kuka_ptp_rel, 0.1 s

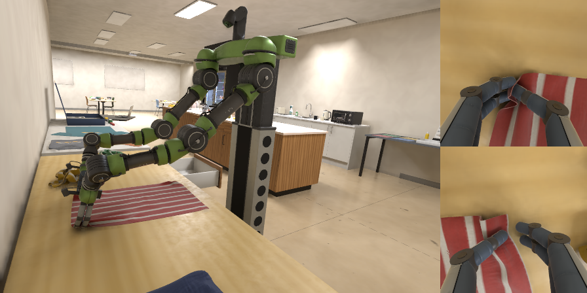R joints 2 35 51 37 -76 80, 726 -191 822, 23 -8 -97, -6 -100 7, 14, tips 0 -17 145, 12 12 146, -12 16 147. L joints -5 42 38 38 -67 77, 750 110 817, 28 6 -96, -1 -100 -7, 0, tips 0 3 141, 12 -5 143, -12 -8 144. Torso joints 647. Base. Camera 785 1032 1309, -54 -81 -21, -84 54 7

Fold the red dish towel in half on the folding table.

R: PTP_REL {A1 0.24, A2 0.72, A3 -0.94, A4 0.34, A5 -0.57, A6 0.10}
R: GRIP(24.4)
R: SET_thumb({thumb_x 0.0, thumb_y -3.3, thumb_z 0.9})
R: SET_index({index_x 0.0, index_y 5.8, index_z 0.9})
R: SET_middle({middle_x 0.0, middle_y 3.4, middle_z 0.7})
